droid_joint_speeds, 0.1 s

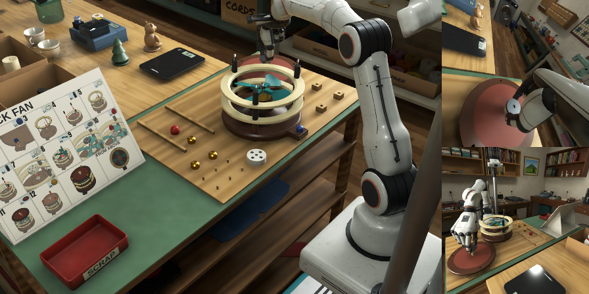R joints 25 28 74 -21 49 0, 735 -320 87, 0 -1 -100, 83 -56 1, 25, tips 21 34 176, 22 97 178, 9 64 89, -15 61 80, -31 59 72. Torso joints 305. Base. Camera -240 860 883, 56 -54 -62, -71 -70 -3

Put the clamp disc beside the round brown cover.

[0.00, 0.01, 0.02, 0.00, -0.04, 0.02, 0.93, 0.000, 0.000, 0.000, 0.000, 0.000, 0.000, 0.000, 0.000, 0.000, 0.000, 0.000, 0.000, 0.000, 0.000, 0.000, 0.000, 0.000, 0.000, 0.00]
